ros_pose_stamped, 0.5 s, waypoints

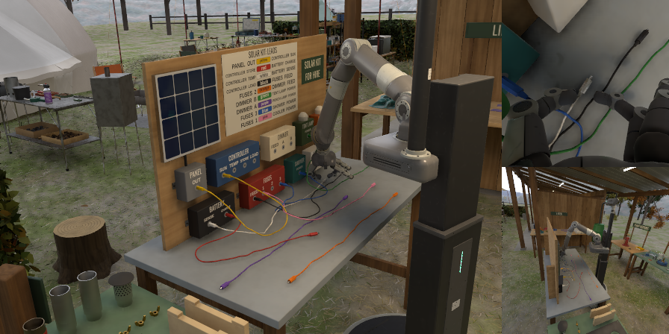R 639 -120 30, 29 -32 -90, -58 -81 10, 27, tips 0 -26 158, 30 124 157, 0 24 160, -30 125 157. Base. Camera -923 1365 851, 78 -53 -33, -57 -82 -4
pose: {position: {x: 0.6394, y: -0.1199, z: 0.0303}, orientation: {x: 0.932, y: -0.288, z: 0.190, w: 0.114}}
gripper: {position: 0.0272}
thumb: {thumb_x: 0.0000, thumb_y: -0.0264, thumb_z: 0.1580}
index: {index_x: 0.0303, index_y: 0.1244, index_z: 0.1573}
middle: {middle_x: 0.0000, middle_y: 0.0241, middle_z: 0.1604}
ring: {ring_x: -0.0303, ring_y: 0.1246, ring_z: 0.1571}
base: {forward: 0.0000, left: 0.0000, turn_left: 0.000}

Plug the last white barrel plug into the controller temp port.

pose: {position: {x: 0.6403, y: -0.1221, z: 0.0069}, orientation: {x: 0.932, y: -0.288, z: 0.189, w: 0.116}}
gripper: {position: 0.0274}
thumb: {thumb_x: 0.0000, thumb_y: -0.0264, thumb_z: 0.1574}
index: {index_x: 0.0303, index_y: 0.1240, index_z: 0.1576}
middle: {middle_x: 0.0000, middle_y: 0.0242, middle_z: 0.1603}
ring: {ring_x: -0.0303, ring_y: 0.1254, ring_z: 0.1568}
